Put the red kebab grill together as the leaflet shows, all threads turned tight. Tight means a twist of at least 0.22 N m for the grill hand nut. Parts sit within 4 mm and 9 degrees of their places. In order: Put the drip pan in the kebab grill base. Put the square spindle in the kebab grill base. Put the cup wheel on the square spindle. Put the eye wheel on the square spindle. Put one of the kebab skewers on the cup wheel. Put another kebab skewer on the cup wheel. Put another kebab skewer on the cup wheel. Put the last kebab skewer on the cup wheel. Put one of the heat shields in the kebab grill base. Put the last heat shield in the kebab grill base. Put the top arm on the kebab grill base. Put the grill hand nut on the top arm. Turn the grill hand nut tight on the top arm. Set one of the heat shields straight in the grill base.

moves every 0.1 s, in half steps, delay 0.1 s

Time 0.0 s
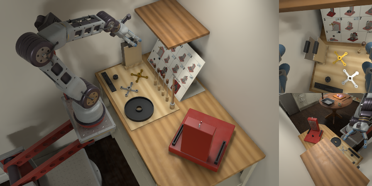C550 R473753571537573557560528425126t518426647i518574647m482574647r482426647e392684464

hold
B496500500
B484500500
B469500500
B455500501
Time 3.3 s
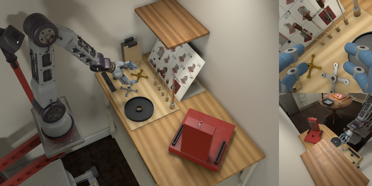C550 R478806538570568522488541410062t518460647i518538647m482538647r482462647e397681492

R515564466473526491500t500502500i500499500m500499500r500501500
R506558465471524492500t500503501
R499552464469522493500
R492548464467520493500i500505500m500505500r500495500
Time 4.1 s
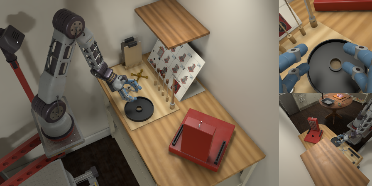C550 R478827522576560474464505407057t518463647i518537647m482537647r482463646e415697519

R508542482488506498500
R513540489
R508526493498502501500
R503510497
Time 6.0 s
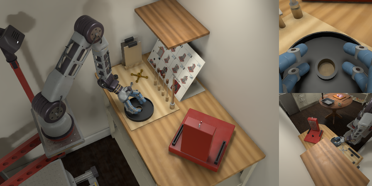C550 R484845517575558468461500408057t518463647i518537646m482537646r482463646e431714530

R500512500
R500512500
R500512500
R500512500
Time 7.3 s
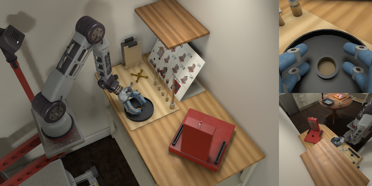C550 R484846517575558468461500408057t518463647i518537646m482537646r482463647e432715531

hold
hold
hold
Rm500488501r500513500
Rm500490502r500511501
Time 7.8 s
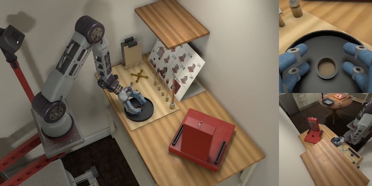C550 R484846517575558468461500408057t518463647i518537646m482537646r482463647e431715530

Rm500490501r500511500
Rm500488500r500512500
Rm500487499r500512499
Rm500487499r500512499
Rm500486498r500514498
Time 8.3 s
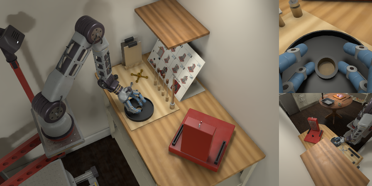C550 R484846517575558468461500408057t518463647i518537646m482527650r482475649e431715530

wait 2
R500480500
R502458499
R507444495
R516446487500498500500
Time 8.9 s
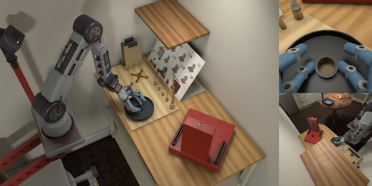C550 R484840517575558468461500408057t518463647i518537646m482527650r482475650e428708526

R538448472
R559452458500496500500
R575456445500496500500
R583460437500494500500
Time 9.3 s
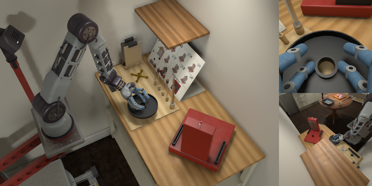C550 R494830510575558470463500407057t518463647i518537646m482527650r482475650e428701512

R589464437500494500500
R592468438500494500500
R596474443500494500500
R598480444500494500500
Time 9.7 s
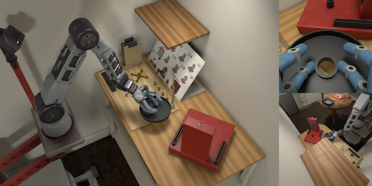C550 R513823497576559473466500406057t518463647i518537646m482527650r482475650e433698497

R602486447500494500500
R603490451499494498500
R605494455499494498500
R605498456500494500500
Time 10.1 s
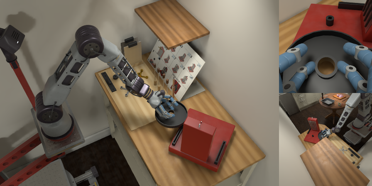C550 R532821488577559475470499405057t518463647i518537646m482527650r482475650e439701490

R608500458500494500500
R607502460500494500500
R608504462500494500500
R606504463500494500500
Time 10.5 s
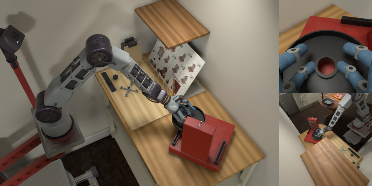C550 R557821478578559478474499403057t518463647i518537646m482527650r482475650e451710482

R590506467
R570510475502496499500
R544514487
R523516493499498498500
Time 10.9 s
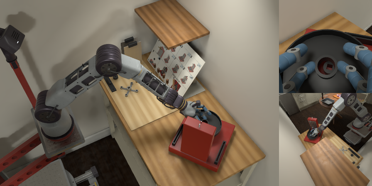C550 R573823472578559480477499403057t518463647i518537646m482527650r482475650e458717478

R508510499
hold
hold
R499500503
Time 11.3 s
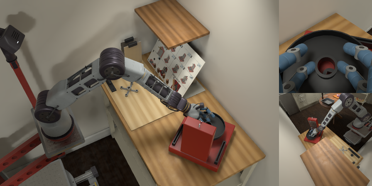C550 R576825471579558481477499403057t518463647i518537646m482527650r482475650e460720478

hold
hold
R497500499
R495502498
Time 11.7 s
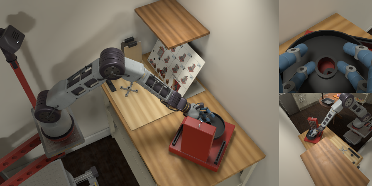C550 R576825471579558481477499403057t518463647i518537646m482527650r482475650e460720478

R490504497503500501500
R490506495
R490506495
R493508498
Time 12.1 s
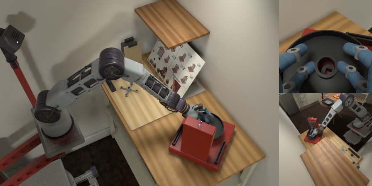C550 R574826470579559482477500403057t518463647i518537646m482527650r482475650e460720477

R497508499
R500512500
R500512500
R500510500
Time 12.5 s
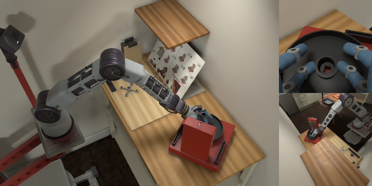C550 R574828470579559482477500403057t518463647i518537646m482527650r482475650e461721477

R500512500
R500498500
hold
hold
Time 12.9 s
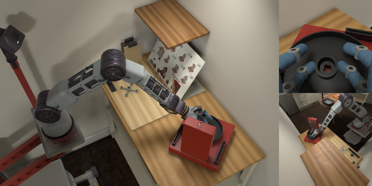C550 R574828470579559482477500403057t518463647i518537646m482527650r482475650e461721477

hold
hold
hold
R497490499
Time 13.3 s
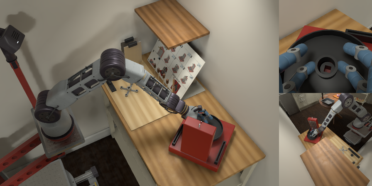C550 R574829470579559482477500403057t518463647i518537646m482527650r482475650e461721477

R497482499
R500478500
R500484500
R500490500
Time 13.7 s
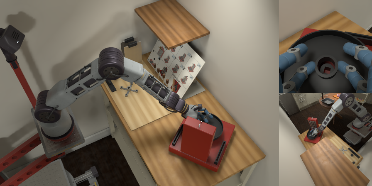C550 R574825470579559482477500403057t518463647i518537646m482527650r482475650e459719477

hold
R500498500
hold
hold
R500504500502500499500
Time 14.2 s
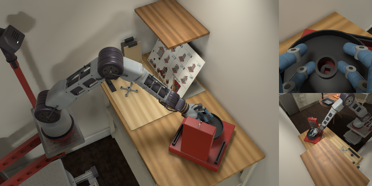C550 R574824470579559482478500403057t518463647i518537646m482527650r482475650e459718477

R499508498504500499500
R499512496506500498500
R499512498506500498500
R500512500
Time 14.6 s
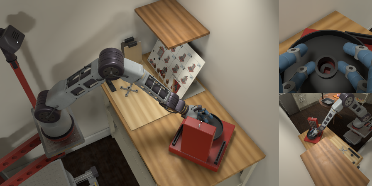C550 R574827470579559484478503403057t518463647i518537646m482527650r482475650e460719476

R500510500
R500510500
R498512501
R498512501
